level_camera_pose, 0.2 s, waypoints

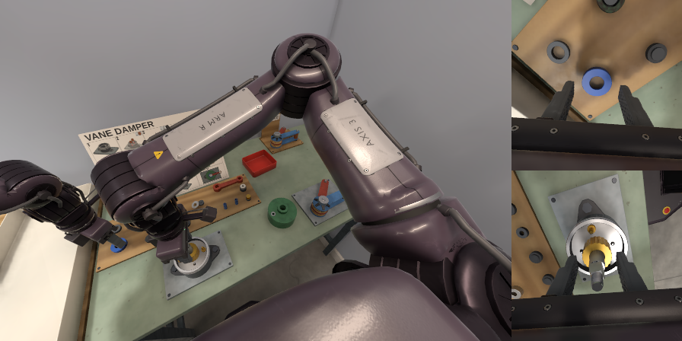R -177 460 161, 1 100 0, 27 0 -96, 49. L -438 527 204, 1 100 0, 95 -1 -32, 57. Base. Camera 570, 0 73 69, 100 0 0
R456615290501600500527500404049 L391632301501600500595499468057 B500500500

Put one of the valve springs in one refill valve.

R456604291501600500527500404049
